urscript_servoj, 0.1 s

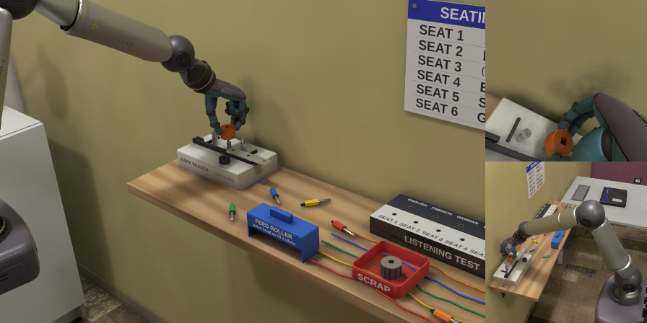R joints -15 33 -19 90 19 21 -11, 660 27 104, 1 -1 -100, 100 -2 1, 29, tips 15 25 124, 24 69 125, 6 68 125, -10 43 56, -22 42 51. Torso joints 645. Base. Camera -115 -1101 701, 52 72 -45, 79 -61 -8
servoj([-0.2693, 0.5809, -0.3264, 1.5688, 0.3345, 0.3736, -0.1986])
rq_move(178)
set_thumb([0.015, 0.025, 0.124])
set_index([0.024, 0.069, 0.125])
set_middle([0.006, 0.068, 0.125])
set_ring([-0.010, 0.043, 0.056])
set_little([-0.022, 0.042, 0.051])
set_torso([0.645])
set_base([0.000, 0.000, 0.0000])

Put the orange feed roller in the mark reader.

servoj([-0.2522, 0.6036, -0.3046, 1.5818, 0.3449, 0.3363, -0.2118])
rq_move(217)
set_thumb([0.016, 0.039, 0.121])
set_index([0.023, 0.061, 0.123])
set_middle([0.006, 0.062, 0.123])
set_little([-0.021, 0.041, 0.052])
